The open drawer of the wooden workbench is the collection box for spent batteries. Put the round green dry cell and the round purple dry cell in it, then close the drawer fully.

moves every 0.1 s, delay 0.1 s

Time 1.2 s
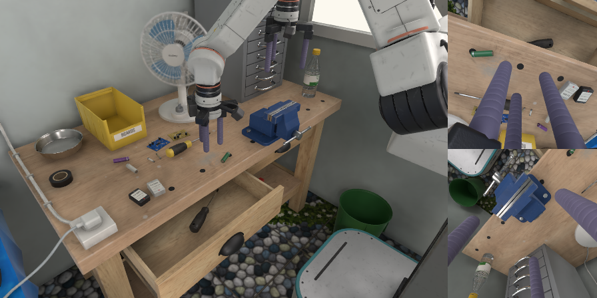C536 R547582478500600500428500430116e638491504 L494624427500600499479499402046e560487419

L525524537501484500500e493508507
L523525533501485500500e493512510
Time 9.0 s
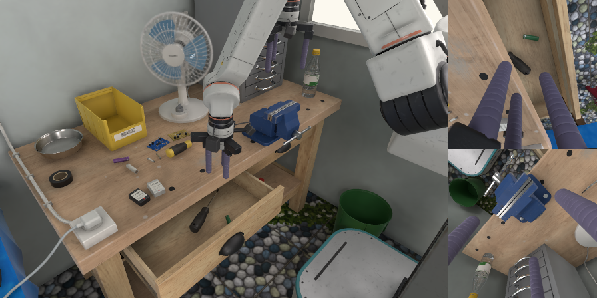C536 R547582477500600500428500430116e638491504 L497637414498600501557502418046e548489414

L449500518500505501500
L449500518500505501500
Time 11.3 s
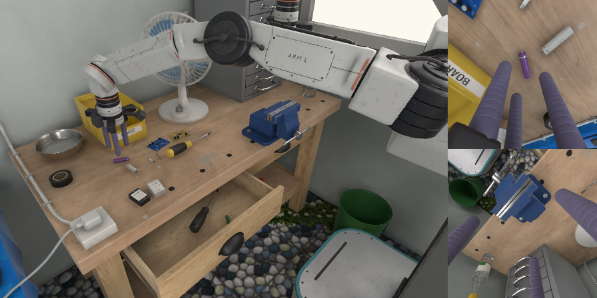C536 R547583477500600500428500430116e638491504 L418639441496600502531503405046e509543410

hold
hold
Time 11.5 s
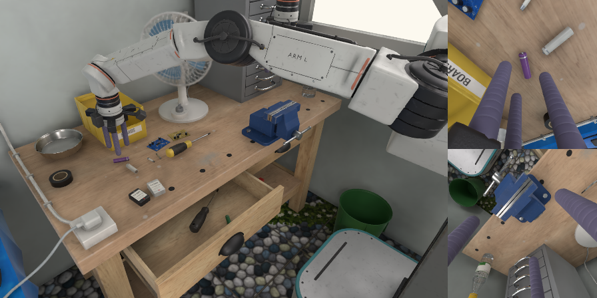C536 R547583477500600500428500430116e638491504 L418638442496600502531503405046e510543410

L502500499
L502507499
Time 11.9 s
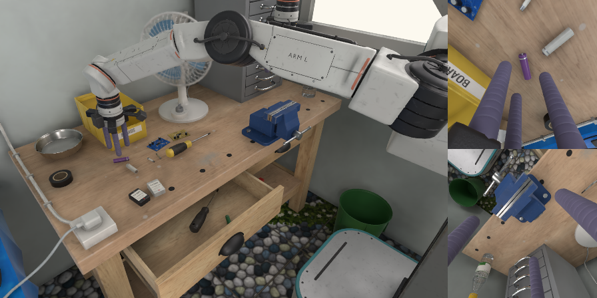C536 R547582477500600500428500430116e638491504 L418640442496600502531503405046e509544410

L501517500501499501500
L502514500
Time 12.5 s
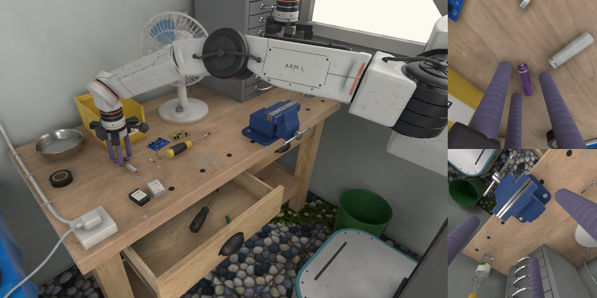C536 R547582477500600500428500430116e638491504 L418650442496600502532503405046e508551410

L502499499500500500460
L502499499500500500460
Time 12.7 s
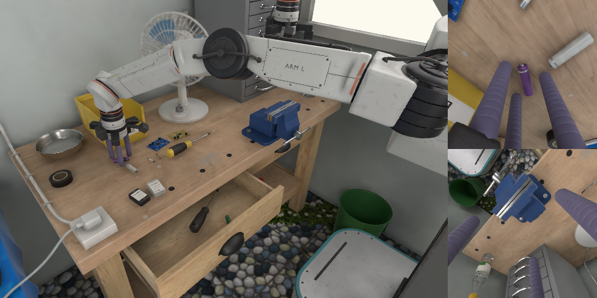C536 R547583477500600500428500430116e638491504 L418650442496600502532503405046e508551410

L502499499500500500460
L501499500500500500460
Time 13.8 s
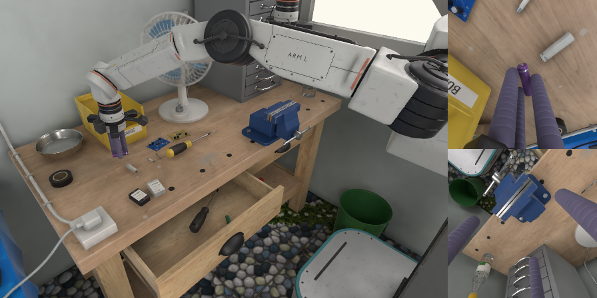C536 R547583477500600500428500430116e638491504 L420641439496600502534503406021e510543410

L522490474499496499500e512470504
L524496472499496499500
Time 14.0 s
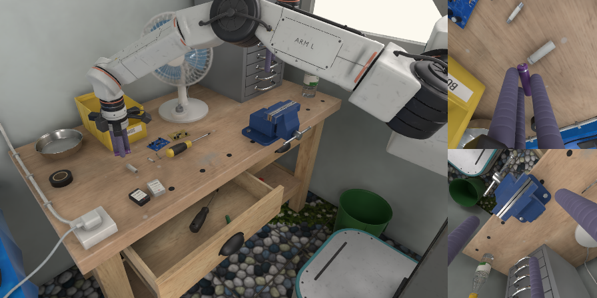C536 R547583477500600500428500430116e638491504 L424638435496600502537504407021e513532411

L527498468500495499500
L530499464500495499500
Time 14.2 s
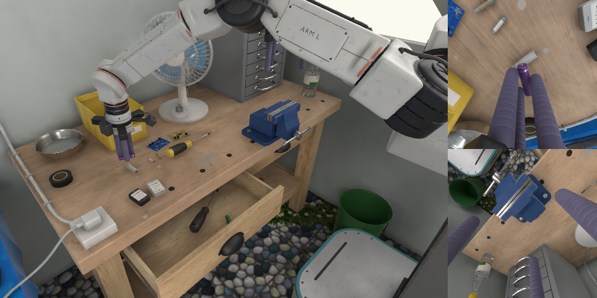C536 R547583477500600500428500430116e638491504 L429638428496600502540503408021e515525411

R502499500 L533498461499495499500
L534498460499495499500
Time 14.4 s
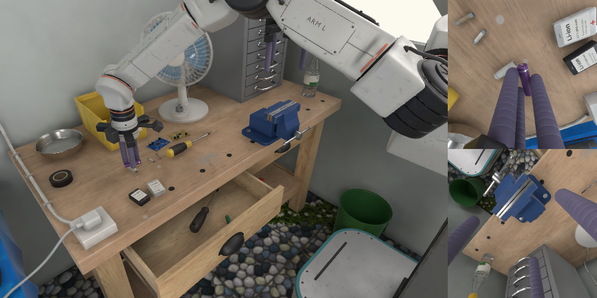C536 R547583477500600500428500430116e638491504 L436638420496600502543503410021e518518410

L534499460500494499500e510478492
L534499459500494499500
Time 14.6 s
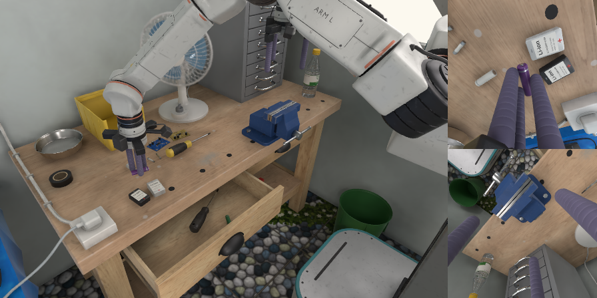C536 R547583477500600500428500430116e638491504 L445638409497600502548503413021e522508407

L534499459499495499500
L534498459499494499500
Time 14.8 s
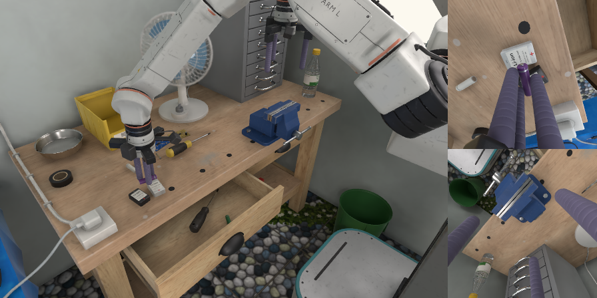C536 R547583478500600500428500430116e638491504 L453638400497600501552503414021e524503403

L534500460499494499500
L534502460500494499500
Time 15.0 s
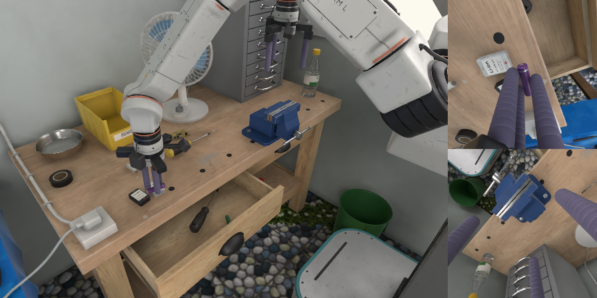C536 R547583477500600500428500430116e638491504 L458638393497600501555503417021e524501401

L531511463500494499500
L527524467499495499500
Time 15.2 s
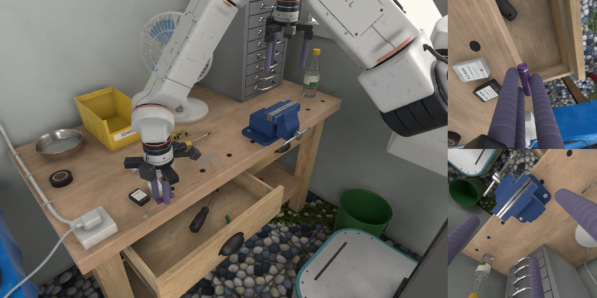C536 R547583477500600500428500430116e638491504 L466639384498600502559503419021e525497396

L520536476499495499500
L511545487500494499500
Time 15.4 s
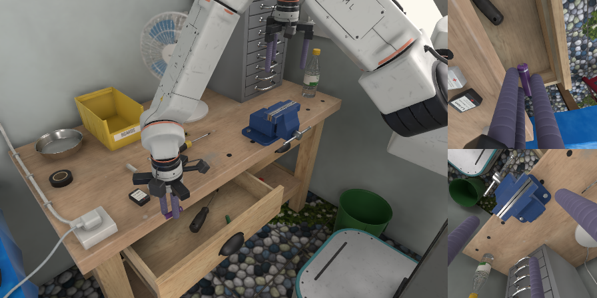C536 R547582477500600500428500430116e638491504 L471646378499600501562501421021e523497392

L505549495500494500500e472537497
L502550499500495500500e474540499
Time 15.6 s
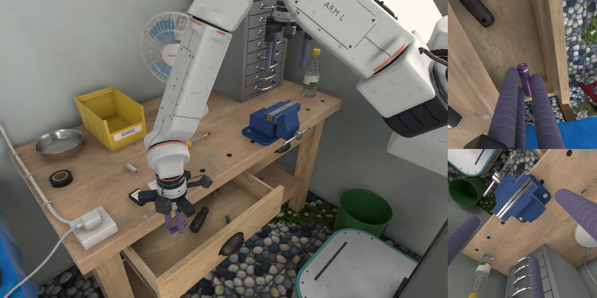C536 R547583477500600500428500430116e638491504 L473657375500600501565501424021e517503389

L502549500500496500500
L501548501500497501500
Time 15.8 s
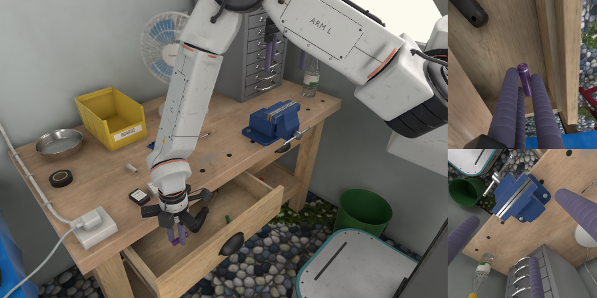C536 R547583478500600500428500430116e638491504 L473669375501600500568500427021e511512389

L501541501
L501532500
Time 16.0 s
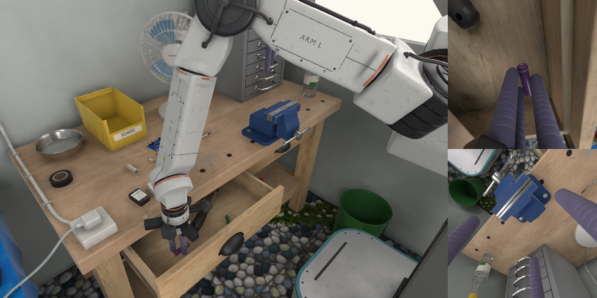C536 R547583477500600500428500430116e638491504 L473679375500600500570500428021e506521387

L501523501
L501516501
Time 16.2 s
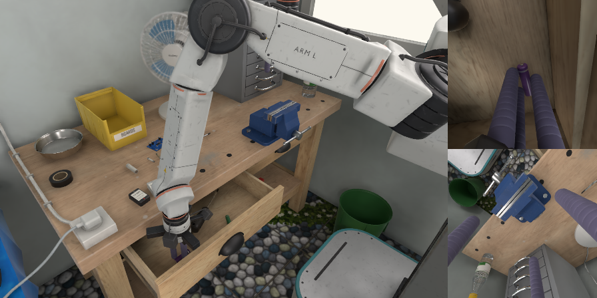C536 R547583477500600500428500430116e638491504 L473686375500600500570500428021e504528386

L500508501
L501502500
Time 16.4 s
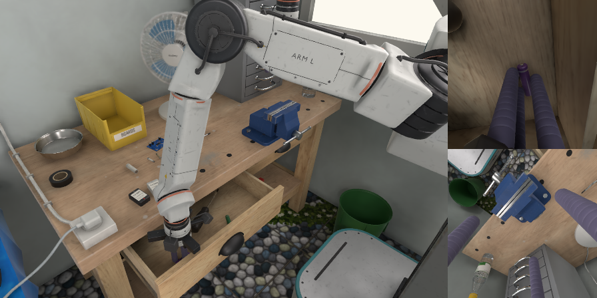C536 R547583477500600500428500430116e638491504 L473689376500600500570500428021e502531385

L501500500
hold
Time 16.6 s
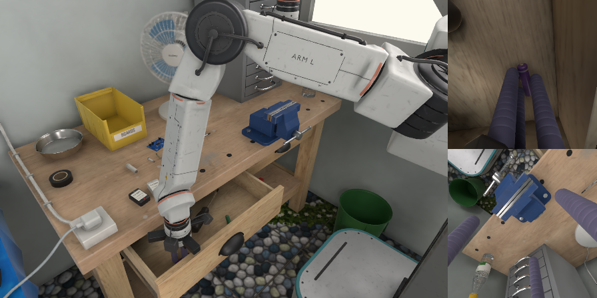C536 R547583478500600500428500430116e638491504 L473690376499600500570501428021e502532385

L501500500500500500515
hold
hold
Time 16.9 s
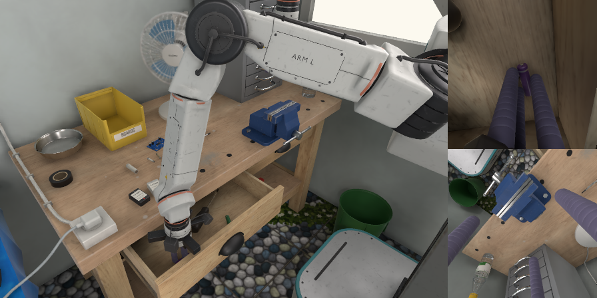C536 R547583477500600500428500430116e638491504 L473690376499600500570501428021e502532385

hold
hold
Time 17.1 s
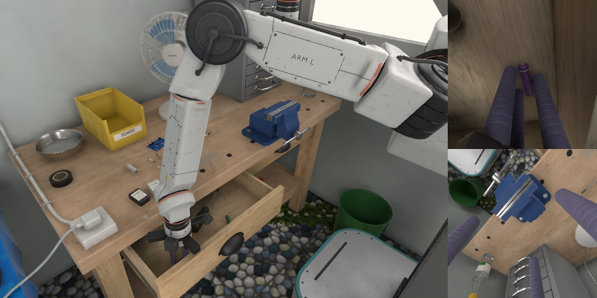C536 R547583478500600500428500430116e638491504 L473690376499600500570501428036e502532385

hold
L502489499502500501500
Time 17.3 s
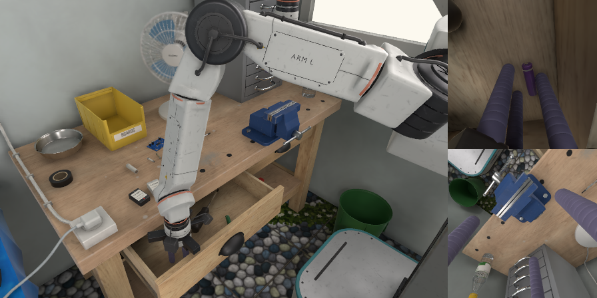C536 R547583478500600500428500430116e638491504 L473690376499600500570501428036e502532385

L502476499503500502500
L500464500504500503500e508468485
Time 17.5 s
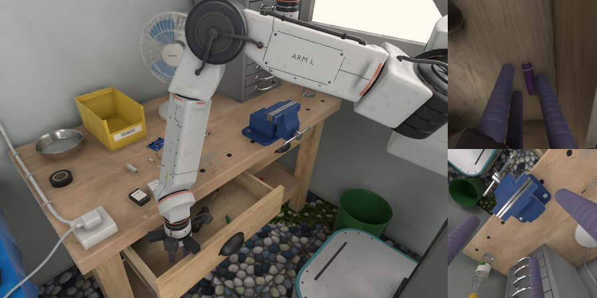C536 R547583478500600500428500430116e638491504 L473688376499600501570502428036e502530383

L500456500505500504500e512461481
L502452499505500505500e516458479
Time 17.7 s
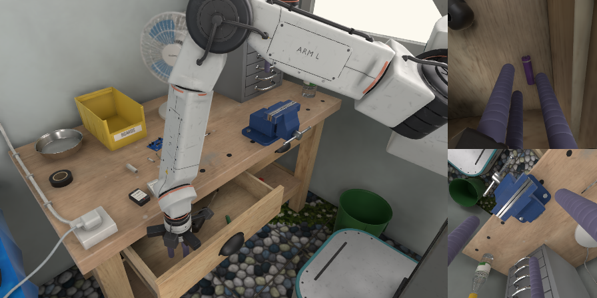C536 R547583477500600500428500430116e638491504 L473681376496600504569506428036e504523379

L503453497505500505500e519460483
L502469497503500503500e514476497
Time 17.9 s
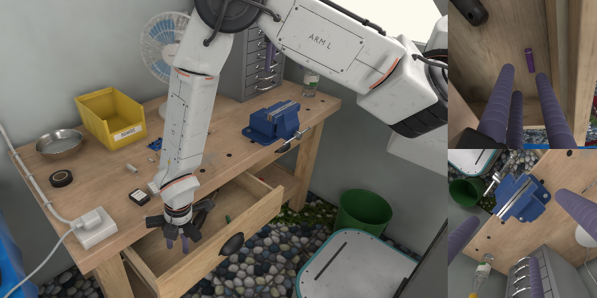C536 R547583477500600500428500430116e638491504 L473668375491599509569513429036e510508371

L501488498e505494512
L501499499500500500500e500502519
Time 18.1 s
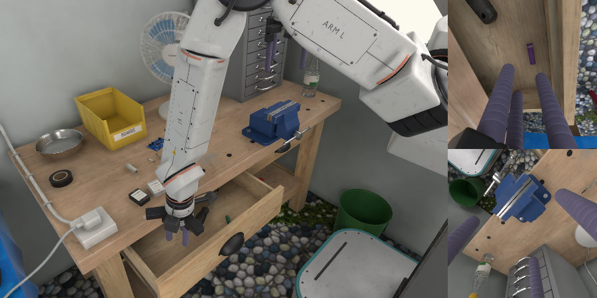C536 R547582477500600500428500430116e638491504 L473663375490599511569515429036e511506370

L501500500e500504519
Le501504519
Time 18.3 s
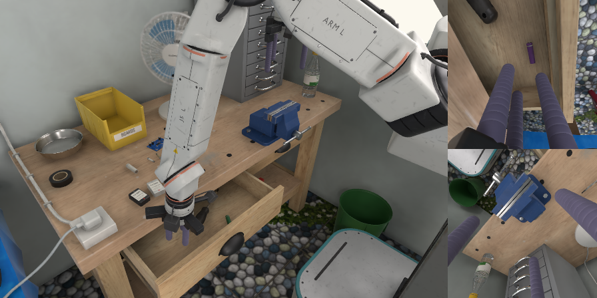C536 R547583478500600500428500430116e638491504 L473663375490599511569515429036e511506374

Le501505521
Le501505522
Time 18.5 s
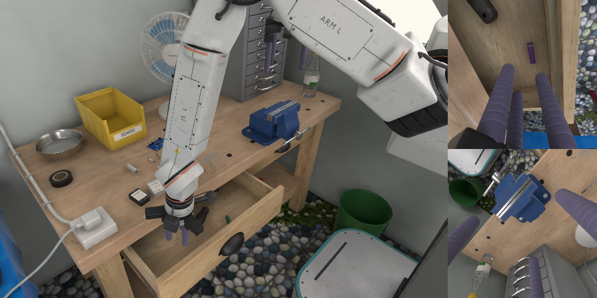C536 R547583478500600500428500430116e638491504 L473663374490599511569515429036e512507377

Le502505524
Le502508525
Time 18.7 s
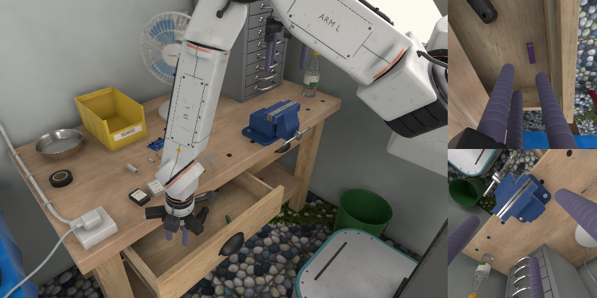C536 R547582477500600500428500430116e638491504 L473662375490599511569515429036e512507382

Le502509525
L504492494501500501488e503499509
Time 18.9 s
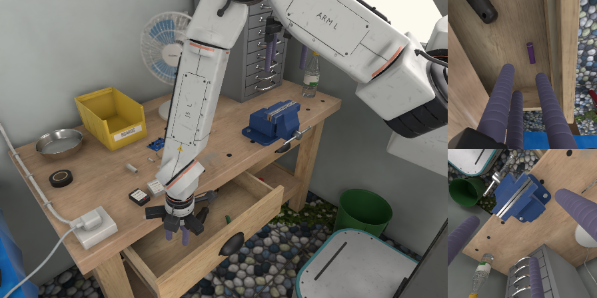C536 R547583478500600500428500430116e638491504 L473663375490599511569515429036e513509387

L511481482503500503500e505484482
L518480472505500505500e504480467
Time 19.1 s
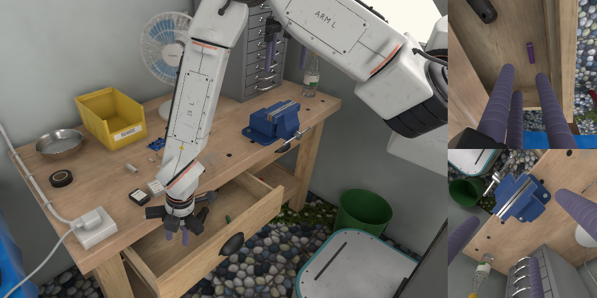C536 R547583478500600500428500430116e638491504 L474660373489599512568517429029e514505386

L523490465505500505500e500488461
L524500463505500504500e495499459
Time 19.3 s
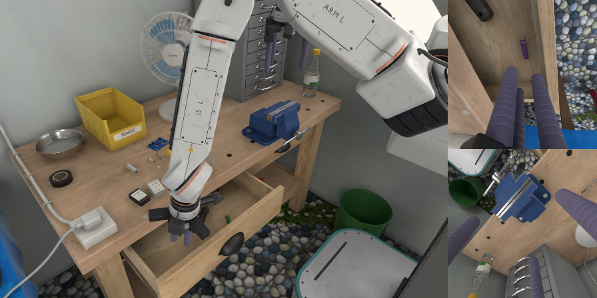C536 R547583477500600500428500430116e638491504 L477657368486598515568521430024e515503381

L523508465505500504500e491508461
L518518472505500505500e486519464
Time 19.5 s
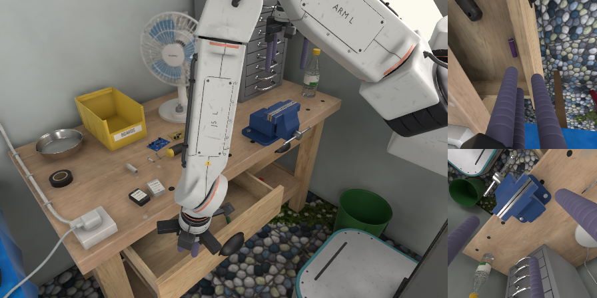C536 R547582477500600500428500430116e638491504 L483657359482597519567526431024e514502372

L511532483505500505500e480533468
L505541493505500505500
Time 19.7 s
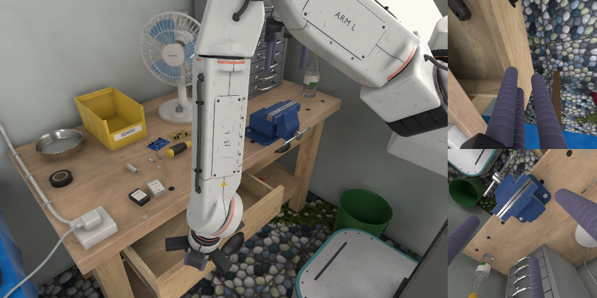C536 R547583477500600500428500430116e638491504 L487661353479595523566531432024e511506364

L500542499505500505500
L499536502504500504500
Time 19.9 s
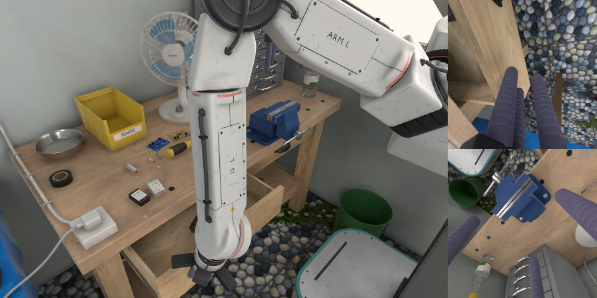C536 R547583478500600500428500430116e638492504 L488670351476593527565536433024e507515357

L500525502503500503500
L500514502
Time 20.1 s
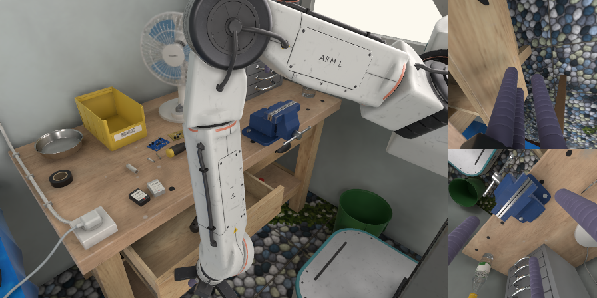C536 R547583477500600500428500430116e638492504 L487679351473592530564540434024e503524351

L500505501500500501500
L501500500
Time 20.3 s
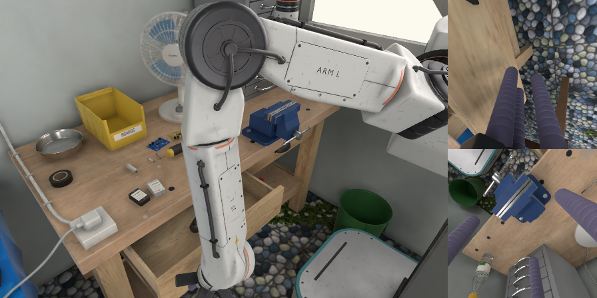C536 R547583477500600500428500430116e638491504 L487683352472591531563542435024e503528349

hold
hold
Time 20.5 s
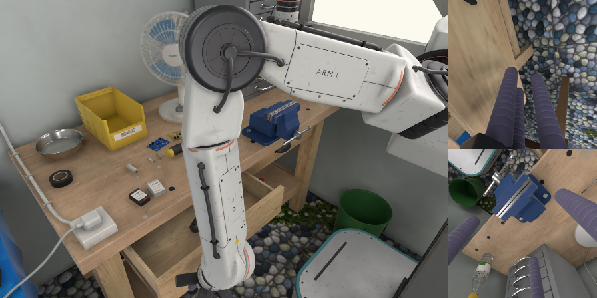C536 R547583478500600500428500430116e638491504 L487683352471591531563542435024e502529349

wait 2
L500499501
hold
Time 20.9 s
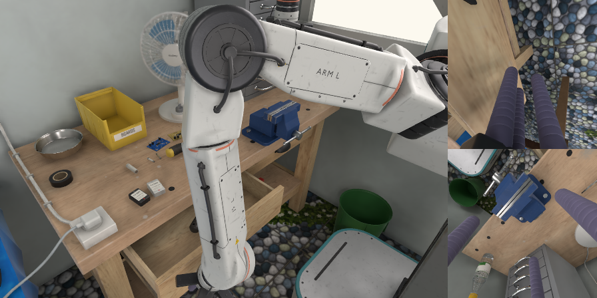C536 R547583477500600500428500430116e638492504 L487683352471591531563542435024e502529349

hold
L495499506502500502500
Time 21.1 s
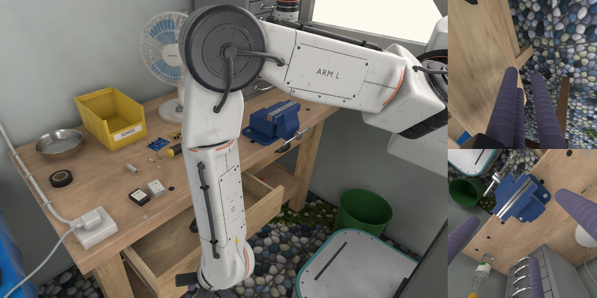C536 R547583478500600500428500430116e638492504 L487683352471591531563542435024e502529349

L489499512504500504500
L484499517506500506500
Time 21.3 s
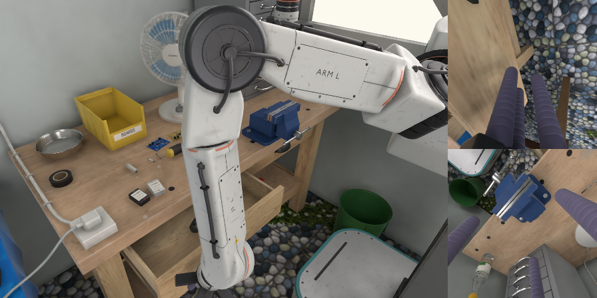C536 R547583478500600500428500430116e638492504 L486683353470590532563543435024e502529349

L481498522507500507500
L474498528509500509500
